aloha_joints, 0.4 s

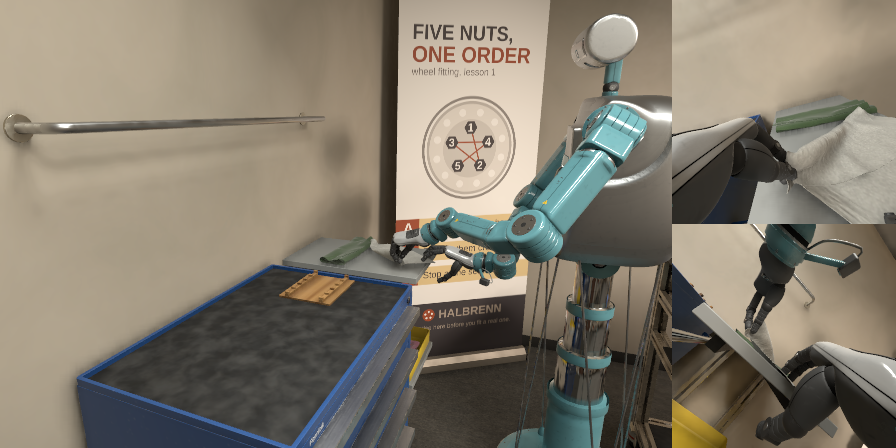R joints 35 -9 -101 50 -49 -85 120, 462 54 939, 76 -8 -64, 64 -6 77, 70, tips 15 4 125, 21 89 125, 4 90 125. L joints 31 33 -53 94 0 -47 88, 548 150 997, 32 -38 -87, -93 -31 -21, 0, tips 16 -44 125, 22 -51 126, 3 -43 124. Torso joints 491. Base. Camera 181 1424 1439, 40 -88 -24, -91 -42 -1
[0.535, 0.577, -0.919, 1.636, 0.008, -0.816, 1.530, 0.00, 0.016, -0.044, 0.125, 0.022, -0.051, 0.126, 0.003, -0.043, 0.124, 0.612, -0.166, -1.771, 0.879, -0.847, -1.476, 2.093, 0.73, 0.015, 0.004, 0.125, 0.021, 0.089, 0.125, 0.004, 0.090, 0.125, 0.491, 0.000, 0.000, 0.000]

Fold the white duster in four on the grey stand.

[0.535, 0.577, -0.919, 1.636, 0.008, -0.816, 1.530, 0.00, 0.018, -0.075, 0.111, 0.018, -0.029, 0.116, 0.005, -0.038, 0.121, 0.602, -0.158, -1.775, 0.904, -0.854, -1.495, 2.084, 0.72, 0.015, 0.004, 0.125, 0.021, 0.089, 0.125, 0.004, 0.089, 0.125, 0.491, 0.000, 0.000, 0.000]
